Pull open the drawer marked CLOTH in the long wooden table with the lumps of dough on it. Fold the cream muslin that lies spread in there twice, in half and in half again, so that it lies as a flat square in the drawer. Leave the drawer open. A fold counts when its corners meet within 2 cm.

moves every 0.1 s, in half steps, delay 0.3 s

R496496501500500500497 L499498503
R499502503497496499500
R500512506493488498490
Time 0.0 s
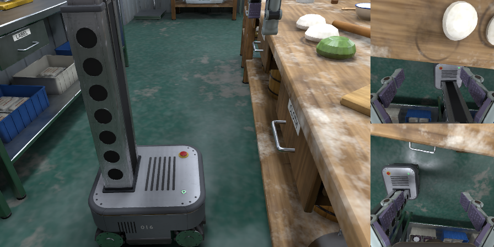C533 R535529381500600500501500400106e474427350 L591530532500600500501500400106e510479532

R504528513489478497500
R504540520485470499487 L496498501
R508548525482466497500
R509552529480462498491
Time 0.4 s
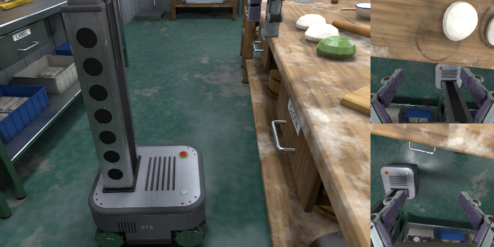C533 R535531381500600497507497400096e466440355 L591530532500600500501500400106e510479532

R511552528480462496500
R511552528480462496491
R510552526480462496500
R509554527478460497492
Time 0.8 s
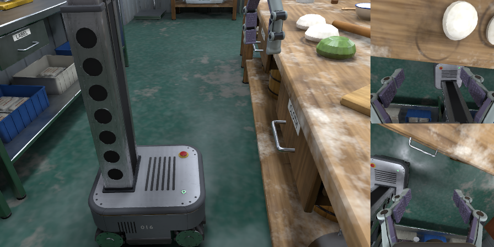C533 R538541386504599486531485406081e458467376 L591530532500600500501500400106e510479532

R509554527479460498500
R509554527480460498492
R512552525480460496500
R512552524480460496491
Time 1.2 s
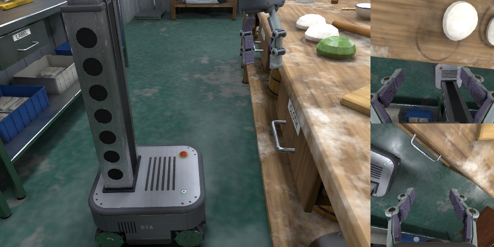C533 R539550390509597477550476417070e455478396 L591530532500600500501500400106e510479532

R510552526480460496500
R510552526480460496491
R510552526480460496500
R510552524480460496492
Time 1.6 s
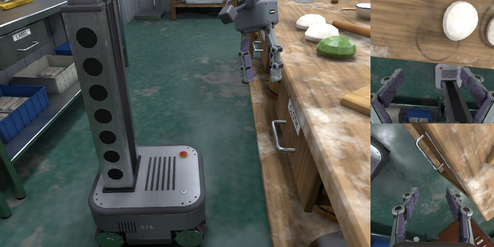C533 R542560394516594469568466435056e455482410 L591530532500600500501500400106e510479532

R510552524482460497500
R510554526482460497492
R510552526482462497500
R510550526482462495496
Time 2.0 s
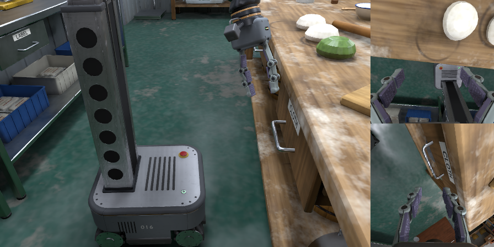C533 R545570399527589463582458460042e456484419 L591530532500600500501500400106e510479532

R509542522484468497500
R507532517489474497500
R503520510493484498500
hold
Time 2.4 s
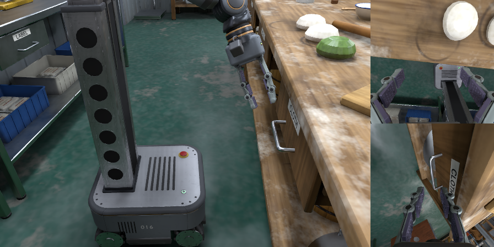C533 R547578403536584460587454481034e459485425 L591530532500600500501500400106e510479532

R499502503
hold
hold
hold
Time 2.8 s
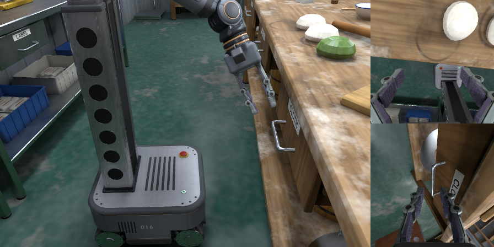C533 R547581404540583460587453489034e460485425 L591530532500600500501500400106e510479532

hold
hold
R497496499
hold
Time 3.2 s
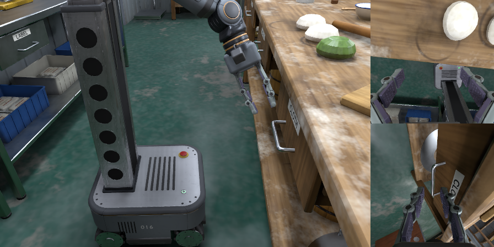C533 R547581405540583460587453489034e460485426 L591530532500600500501500400106e510479532

hold
hold
R504512494
R513526488500500500497
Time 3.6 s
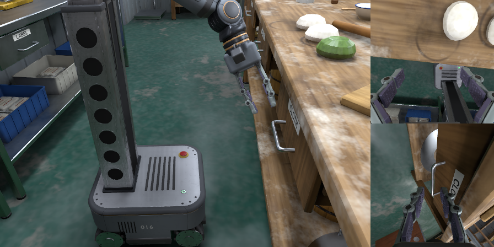C533 R547581404540583460587453489034e459485425 L591530532500600500501500400106e510479532

R522542478
R526550475500500500495
R529554472
R526552475
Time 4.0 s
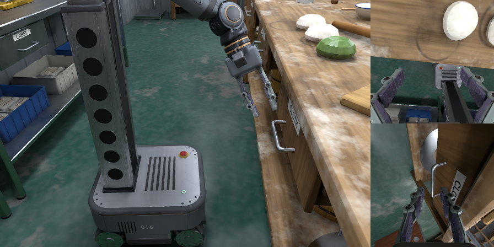C533 R550586402540583460587453489031e464486424 L591530533500600500501500400106e510479532

R522542478
R516532484501500502500
R510518491
hold
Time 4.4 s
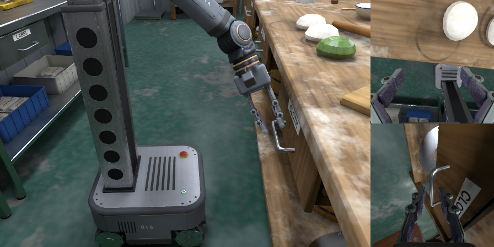C533 R554595398540583460587453489029e477487421 L591530532500600500501500400106e510479532

hold
R496498501500500500471
hold
hold
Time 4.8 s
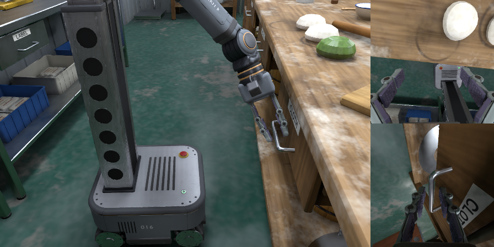C533 R556597396539583460588453489029e482487421 L591530532500600500501500400106e510479532

hold
hold
hold
hold
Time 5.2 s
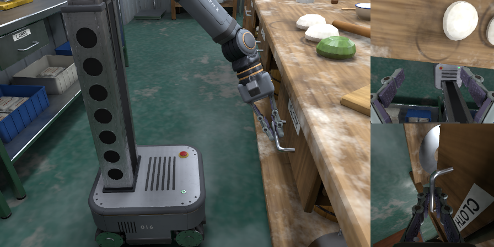C533 R555597397539583460588453489009e482487421 L591530532500600500501500400106e510479532

hold
R480496502
R454498506
R417498510
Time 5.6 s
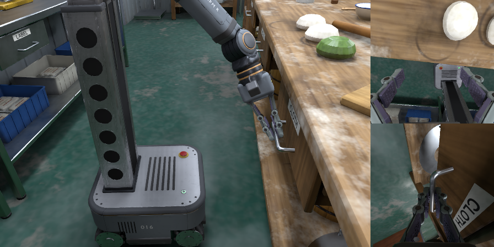C533 R555597397539583460588453489009e482487421 L591530532500600500501500400106e510479532

R381498515
R363498517
R358500516
R358502516
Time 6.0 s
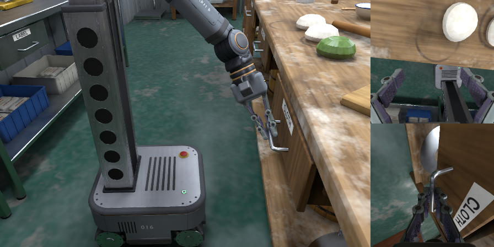C533 R547597398541583461587452489010e471487421 L592531532499600500501500400106e510479532

R360502515
R358504516
R358504516
R356504515
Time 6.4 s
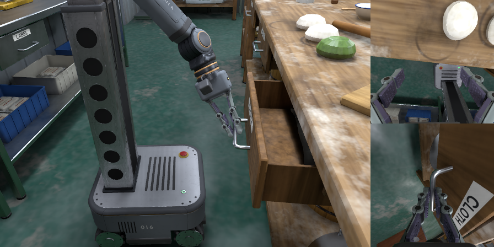C533 R525597401541582461587451489010e454483423 L591530532500600500501500400106e510479532

R356504515
R356506515
R358506514
R359506513
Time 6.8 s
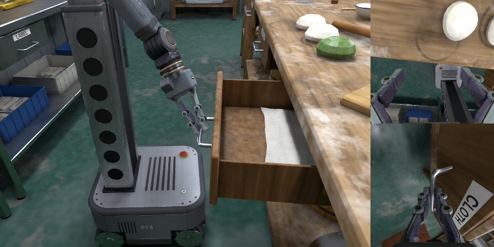C533 R503596403541582461587451489010e441478425 L591530532500600500501500400106e510479532

R368506513
R388506511
R412506507
R442506504
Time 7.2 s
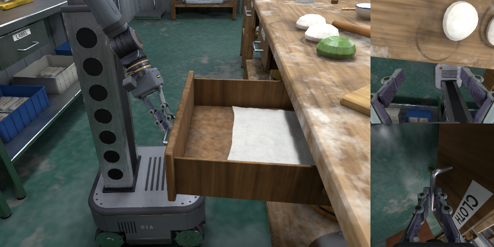C533 R480596406542582461586451489009e433473426 L591530532500600500501500400106e510479532

hold
hold
hold
R479506500
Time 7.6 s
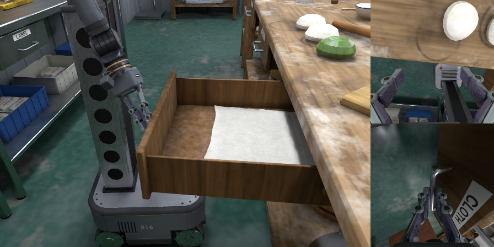C533 R473596407541582460587451489009e430471427 L591531533500600500501500400106e510478532

R475506500
R471504501
R466504500
R466502500
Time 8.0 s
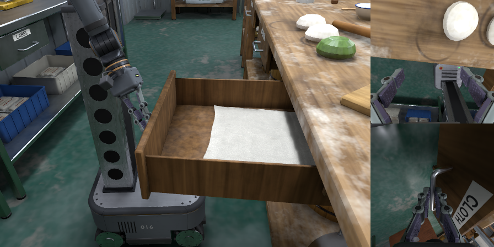C533 R473596407541582460587451489009e430471427 L591531533500600500501500400106e510478532

R466502500
R468500500
hold
R497500499500500500500
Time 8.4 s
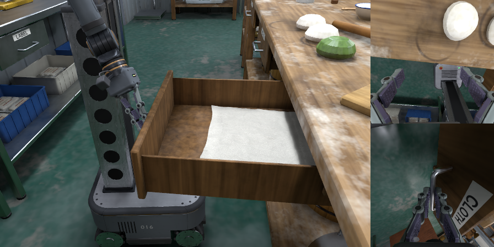C533 R471596408541582460587451489009e430470427 L591531533500600500501500400106e510479532

hold
hold
hold
hold
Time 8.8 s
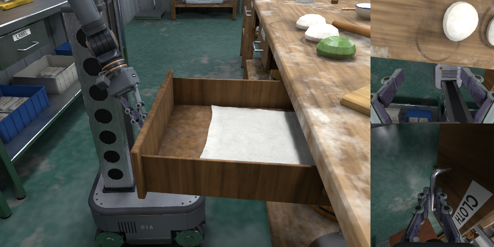C533 R471596408541582460587451489009e430470427 L591530533500600500501500400106e510479532

R496500499
R496500499500500500523
hold
hold
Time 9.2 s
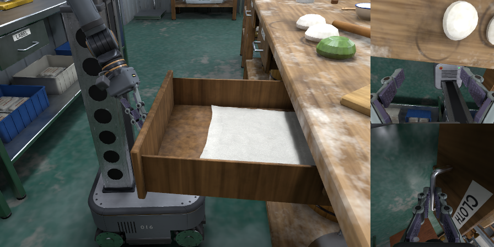C533 R471596408541582460587451489009e430470427 L591530532500600500501500400106e510478532

hold
R500498500
hold
R498496501499500503483
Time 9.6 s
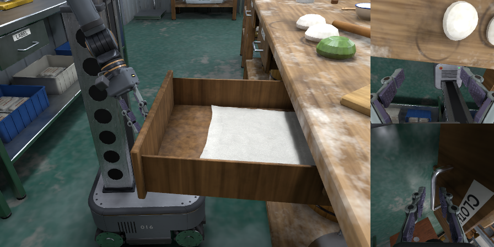C533 R471596408541582460587451489033e430470427 L591530532500600500501500400106e510478532

R491488505501500510500
R486476509502500518500
R484462509506500525507
R488454508510498530500
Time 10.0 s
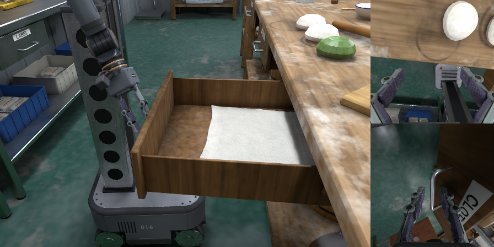C533 R471596408540583460588453489025e429470427 L591530533500600500501500400106e510478532

R494446500514498531500
R501444496519498532500
R503440491521498533500
R505438490524496534500
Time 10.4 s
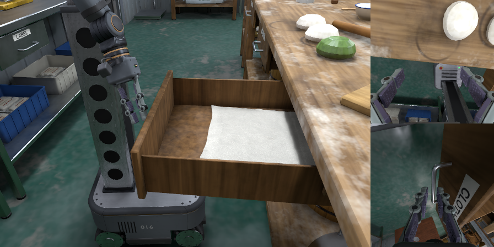C533 R469587409522591466595472487032e422463427 L591530533500600500501500400106e510478532

R507438489524496536500
R511440488524496536500
R517448488523502533500
R522458489519508527500
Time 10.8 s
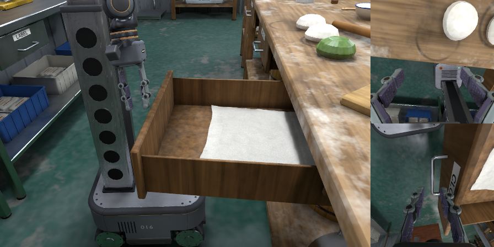C533 R470577407506597478599491486032e417457419 L591530532500600500501500400106e510478532

R524470490514520519500
R526478490507530508497
R526486490502540499500
R529490491499542496500
